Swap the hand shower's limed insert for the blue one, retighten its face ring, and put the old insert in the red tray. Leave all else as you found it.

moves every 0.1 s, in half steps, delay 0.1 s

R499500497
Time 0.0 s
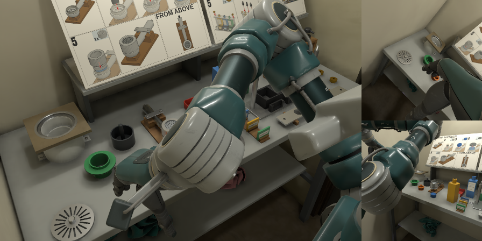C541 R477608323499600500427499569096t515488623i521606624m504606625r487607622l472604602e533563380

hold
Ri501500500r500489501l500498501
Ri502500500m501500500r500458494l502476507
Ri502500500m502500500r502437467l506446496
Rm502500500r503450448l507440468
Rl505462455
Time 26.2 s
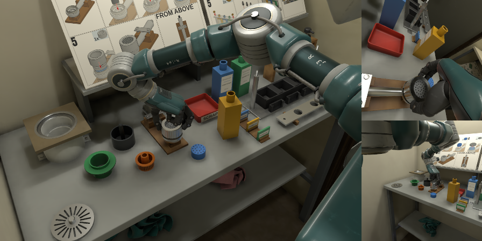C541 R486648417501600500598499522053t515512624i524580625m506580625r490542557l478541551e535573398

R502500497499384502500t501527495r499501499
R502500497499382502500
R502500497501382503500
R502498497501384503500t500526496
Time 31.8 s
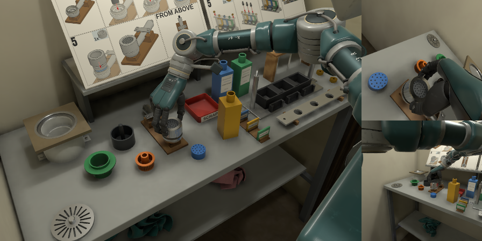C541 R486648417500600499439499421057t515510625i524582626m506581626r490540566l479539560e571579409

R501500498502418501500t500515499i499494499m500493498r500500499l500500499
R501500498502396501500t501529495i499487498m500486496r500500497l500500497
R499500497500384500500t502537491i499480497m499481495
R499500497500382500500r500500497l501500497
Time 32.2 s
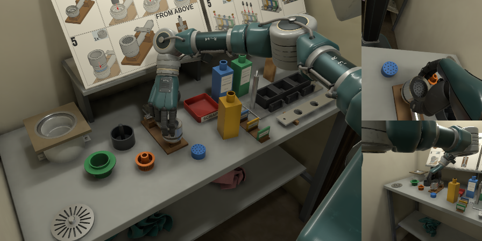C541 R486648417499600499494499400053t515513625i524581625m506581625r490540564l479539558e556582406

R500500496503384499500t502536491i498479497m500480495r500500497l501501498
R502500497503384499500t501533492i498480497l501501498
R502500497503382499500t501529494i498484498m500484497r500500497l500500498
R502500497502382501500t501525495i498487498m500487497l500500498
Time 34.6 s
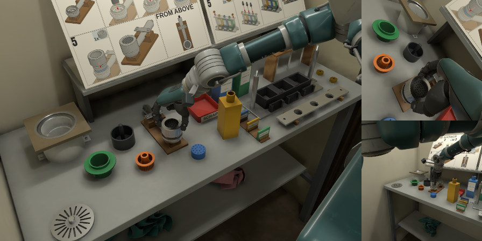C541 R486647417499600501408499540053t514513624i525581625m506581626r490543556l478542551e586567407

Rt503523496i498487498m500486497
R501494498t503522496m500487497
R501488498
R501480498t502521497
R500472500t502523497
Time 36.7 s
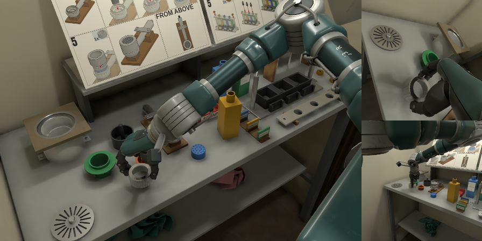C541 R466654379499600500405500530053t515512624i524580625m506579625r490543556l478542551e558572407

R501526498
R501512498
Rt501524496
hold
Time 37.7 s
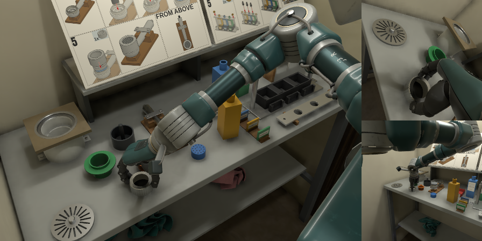C541 R466661379499600500405499530057t515510624i524582626m506581626r490543556l478542551e557576406

R499496497t500498500i500503500m500503500
R500478496t500494500i500507500m500507500r500500503l500500502
R499452497t500495500i500505500r500499504l500499503
R502424501500502500500t500497500r500497505l501497504
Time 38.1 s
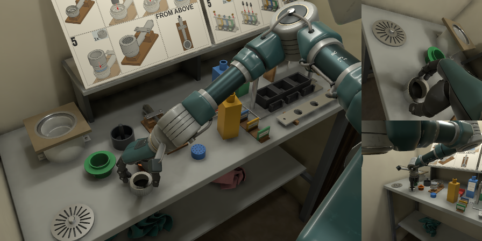C541 R466658379499600500405499530066t515506625i524587626m506586626r490543558l478541552e557576407

R505408507500504500500r500498505l501498505e523438499
R513404521500508500500t500501500r499500504l500500503e533438498
R522408539500510500500r499501503l500500503e551442499
R531424559500512500500r500500502
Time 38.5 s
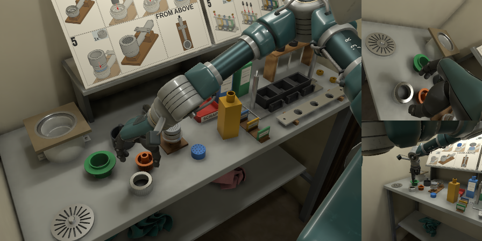C541 R467640382499600500406499534069t515505624i524588626m506589626r490541563l478539557e561565406

R540440573501514498500
R546462583501514498500r500499501l500500501
R547480588500514500500r500500501
R548500591500514500500r500500501
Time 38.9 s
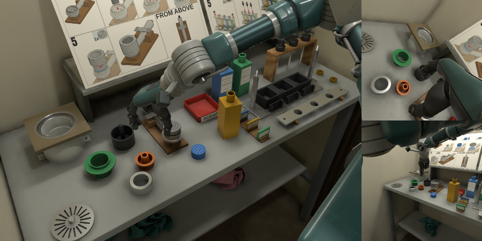C541 R476629398499600500409499543068t515505624i524588626m506589626r490540565l478539559e575559407

R545516587500514500500
R538542572500512500500e534522501
R530564553500510500500e517524503
R517568530
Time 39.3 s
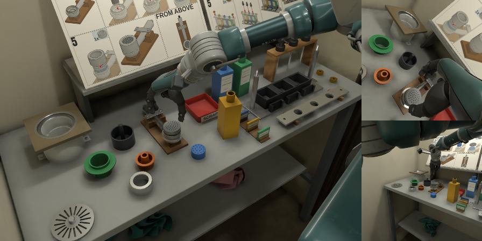C541 R484635414499600499414499550068t515505624i524588626m506589626r490540566l478539559e586562407

R508562511503504499500
R502548501
R500536496
R500518496
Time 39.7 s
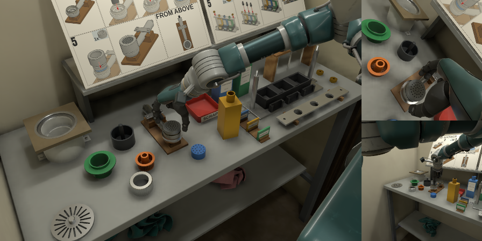C541 R486646418499600500415499552068t515505624i524588626m506589626r490540566l478539559e585567408

R500506496500500500500
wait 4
R499498497
hold
hold
R499498497t500505500i499496500m500494500
Rt500511500i499490500m500489500
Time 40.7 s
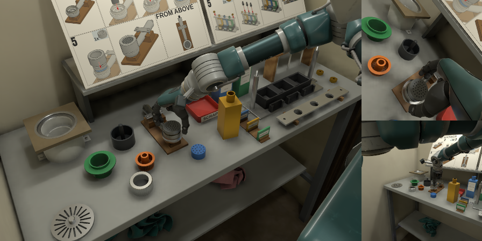C541 R486648417499600500415499552068t515505624i524588626m506588626r490540566l478539559e585569408

Rt500511500i500489500m500488500
Rt500509500i500491500m500495500
Rt500503500m500496500
Rt500504499i500497499m500496499
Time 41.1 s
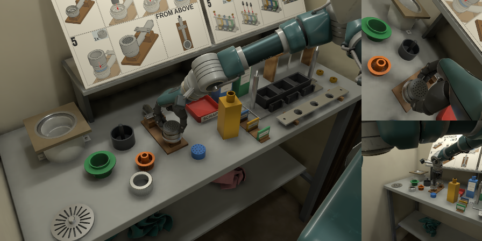C541 R486648417499600500415499552046t515516625i524577626m506577626r490540566l478539559e584569408

Rt501518496i499490498m500490497r500500498l501500498
Rt503532492i498484497m500485495r500500497
R499496497t503533491i498484497m500485495l501501497
R499488497t503531492i498483497m500484496r500500497
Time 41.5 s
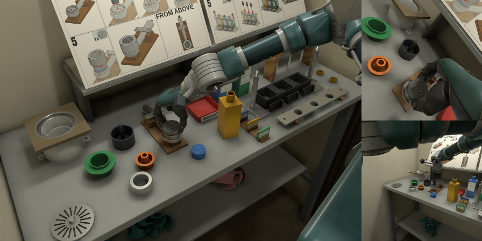C541 R486648417499600500415499552042t515518624i524575625m506575625r490540564l479539558e584569408

R499478497t502526493i499485497m500486496r500500497l501500498
R500470496t501521496i499488498m500489498r500500497l500500498
R503464490t501515497i499491498m500492498r500500497l500500498
R504462480t501511499i499494499m500494499l500500498
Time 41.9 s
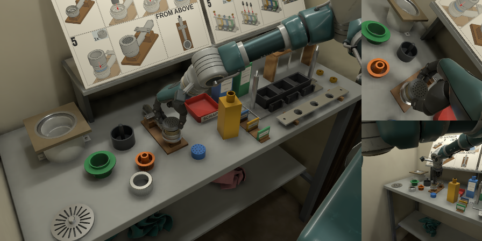C541 R486644417499600500415499553042t515517624i524575626m506575625r490540560l479540555e585567407

R511470456500502500500t501508499i499495499m500495499r500501497l500501498
R520490424500504500500t501506499i499497499m500496499l500501498
R525516406500506500500t501506499m500497499l500501499
R523542405500506500500t501508499r499501500e489518503
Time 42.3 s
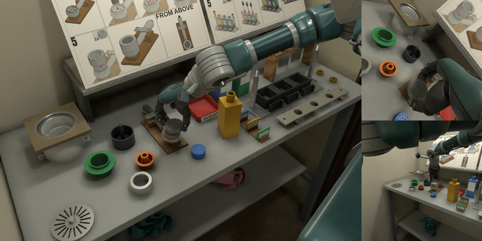C541 R488640407499600500416499554044t515516624i524575625m506575625r490541557l479541552e588566407

R519566421t501513499i499494500m500495499
R512580445499504497500t501520497i499491499m500492498
R509580468t501522495i499489498m500490497r500501499
R504566484500502500500t501519496i499490498l500501499
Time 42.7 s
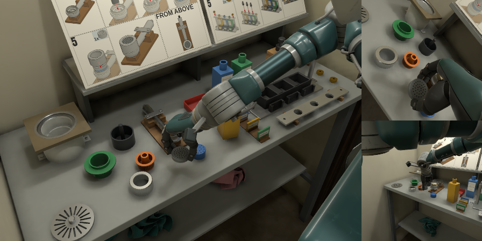C541 R492651394499600500418499557043t516517625i524575626m506575625r490542558l478541552e585571408

R502548492t501515497i499492498m500492498
R502534497t501513498i499493499m500493499r500501499
R501522498t501511499i499494500m500494499
hold
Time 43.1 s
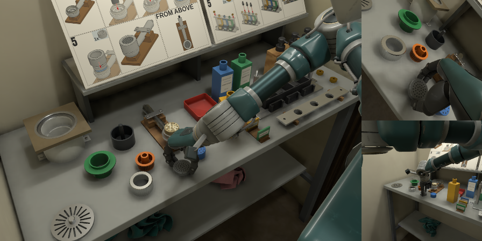C541 R492663392499600500418499557043t515517624i524575625m506575626r490543556l478542551e582578408

Rt501511499i499494499m500495499
R500498496t501509499i499495499m500496499
Rt500507499i499497499m500497499
Rt500505499i500498499m500498499
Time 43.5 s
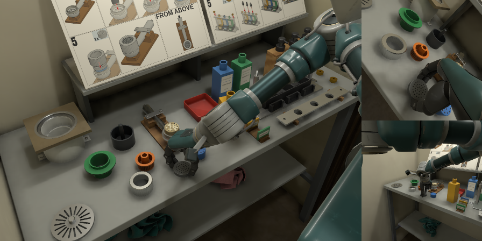C541 R492663392499600500418499557044t515516625i524575626m506575626r490543556l478542551e582578408

R499498497t500502500i500499500m500499500
Rt500499500i500500501m500501500
Ri500501500m500501500
R501498498500502500500t500499500i500502500m500502500
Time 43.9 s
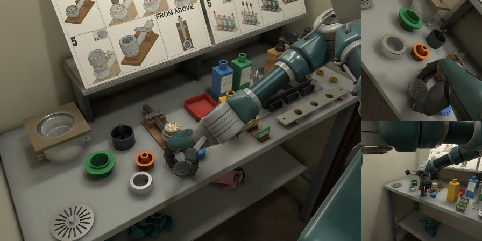C541 R492663392499600500418499557047t515514625i524576626m506576626r490543556l478542551e582578408

Rt500498500i500503500m500502500
R499494497t500495500i500507500m500506500r500499501l500499501
R499478497m500507500r500500503l500500503
R499454497500502500500t500498500r500498506l500499504e510472499
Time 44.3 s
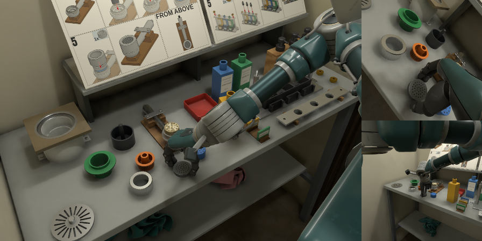C541 R492663392499600500418499558055t515511625i524581626m506580626r490543557l478541552e582578408

R500426500500510500500m500502500r500499503l501498506e513458498
R498408503501518498500r500497504e506452497
R494400515501528498500r500499505l500500502e506454497
R492402527501534498500l500500502e500454496
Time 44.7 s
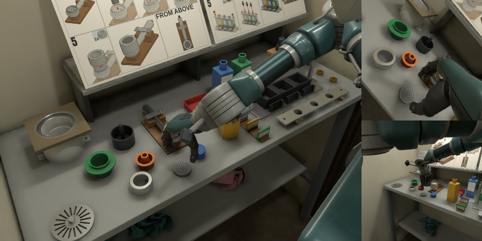C541 R492647393499600500424499565058t515510624i524583626m506584626r490540563l478540558e583571408

R488414546500536500500r500500502e492462493
R482428565500538500500r500500501
R477462579501536498500
R476494580501534498500
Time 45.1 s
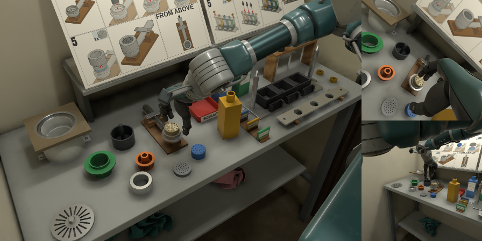C541 R489631404499600500443499582058t515510625i524583626m506584626r490540566l478540559e582563407

R482538565501530498500
R488562546502526501500
R495570522502520501500
R499562506502514501500
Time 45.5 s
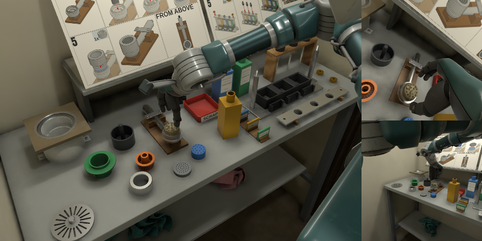C541 R486639417499600500461500592058t515510625i524583626m506584626r490540566l478540559e576565408

R501550498
R501536498
R501518498e491506500
hold
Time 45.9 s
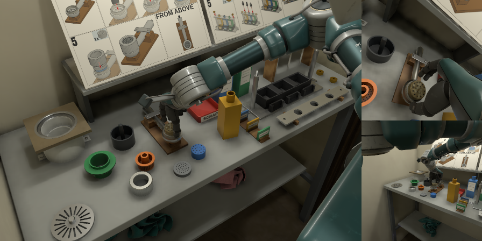C541 R485648417499600501465499594058t515510625i524583626m506584626r490540566l478540559e572570408

R499498497
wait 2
Rt500506500i500495500m500494500
Rt500511500i500489500m500488500
Rt500511500i500488500m500488500
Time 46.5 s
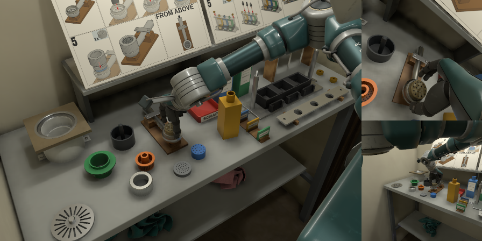C541 R486649418499600501465499593056t515511625i524582626m506582626r490540566l478540559e572570408

Rt500504499i499498499m500497499
Rt501515497i499493498m500493497r500501498l501500498
Rt502528492i498487497m500487495r500500497
Rt503535488i498482496m499483494r500500497l501500497
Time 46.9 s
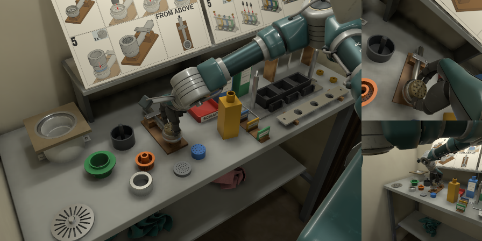C541 R486649417499600501465499593037t515521624i523573625m506573625r490540566l478540559e572570408

Rr500500497
R499494497i498483496m499483495r500500497l501500498
R499488497t503530490i499484496m500485495r500500497l500500498
R501478498t502525493i499487497m501487497r500500497l500500498
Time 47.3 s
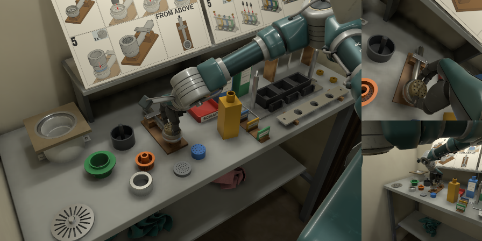C541 R485649417499600501464499593034t515523624i523572625m505571625r490540562l479540556e572570408

R501468498t501520495i499489498m501490497l500500498
R499462497t501515497i499492499m500492498r500501497l500501498
R500462496t500511498i499494499m500494498l500501498
R505470503500502500500t500508499i499496499m500496499l500501498
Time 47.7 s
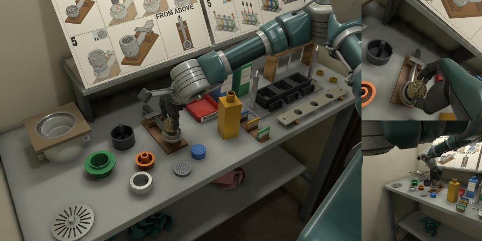C541 R485643418499600501465499594035t515522624i524572625m506572625r490540559l479540553e573568408

R514478517500506500500t500507499i499497499m500497499r500501499
R525488537500514500500t501509498m500496499l500501499
R539494561500524500500t501512498i499495499m500495499r499501499
R550498578500536500500t501516497i499493499m500493498r499501499
